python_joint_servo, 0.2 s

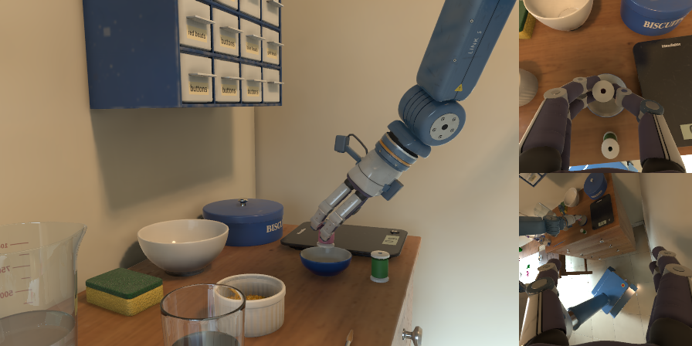R joints 168 18 87 25 -70 46, 561 -190 389, 23 64 -73, 58 -69 -43, 126, tips 0 -75 146, 12 74 147, -12 74 147. L joints 140 1 109 83 26 33, 622 333 77, 48 43 -77, 59 -80 -9, 10, tips 0 12 145, 12 -15 146, -12 -16 146. Torso joints 785. Camera -3 695 271, 92 -36 -15, -37 -93 -2
right.servo_j([2.939, 0.318, 1.520, 0.441, -1.223, 0.799])
right.gripper.move(0.126)
right.move_thumb(0.000, -0.075, 0.146)
right.move_index(0.012, 0.074, 0.147)
right.move_middle(-0.012, 0.074, 0.147)
left.servo_j([2.441, 0.026, 1.911, 1.451, 0.458, 0.573])
left.gripper.move(0.010)
left.move_thumb(0.000, 0.012, 0.145)
left.move_index(0.012, -0.015, 0.146)
left.move_middle(-0.012, -0.016, 0.146)
torso.move(0.785)

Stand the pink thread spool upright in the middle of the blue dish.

right.servo_j([2.938, 0.317, 1.519, 0.442, -1.224, 0.799])
left.servo_j([2.422, 0.025, 1.901, 1.434, 0.459, 0.594])
left.gripper.move(0.000)
left.move_thumb(0.000, 0.005, 0.143)
left.move_index(0.012, -0.010, 0.145)
left.move_middle(-0.012, -0.008, 0.143)
